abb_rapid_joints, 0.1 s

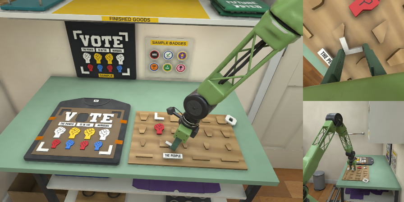R joints -7 38 116 10 11 -14, 825 106 15, 26 7 -96, 22 -98 -1, 48. Torso joints 557. Base. Camera 572 606 648, 48 -63 -61, -79 -62 2
MoveAbsJ [-7.3,37.5,115.5,9.5,11.5,-14.3], vmax, fine, tool0;
g_MoveTo 48.1;
Set_torso [557.1];
Set_base [0.0,0.0,0.0];

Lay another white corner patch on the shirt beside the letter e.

MoveAbsJ [-7.4,37.5,115.5,9.4,11.5,-14.1], vmax, fine, tool0;
g_MoveTo 42.1;
Set_base [0.1,0.1,0.0];
